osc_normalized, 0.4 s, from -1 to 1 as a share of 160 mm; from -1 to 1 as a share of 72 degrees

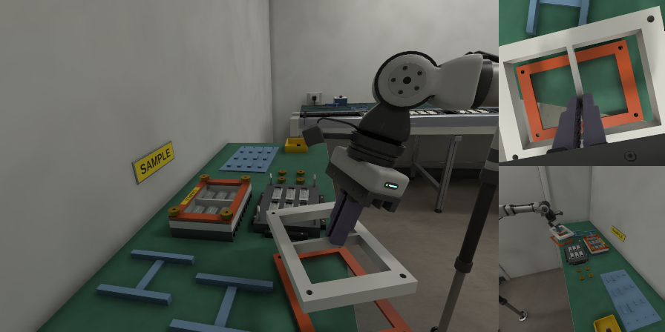R 745 247 102, 33 5 -94, 13 -99 0, 5. Base. Camera 868 574 346, 0 -93 -36, -100 2 -6

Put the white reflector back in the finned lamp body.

[0.036, -0.553, 0.037, -0.001, 0.001, -0.110, 1.00, 0.000, 0.000, 0.000]
